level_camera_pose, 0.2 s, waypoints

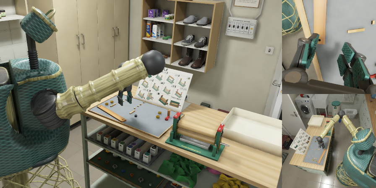R -79 767 1560, 1 100 -1, 85 0 52, 54. Base. Camera 908, 2 41 91, 100 -4 0
R480692640501600499585500552054 B500500500

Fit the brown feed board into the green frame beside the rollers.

R469695647501600500580500559054
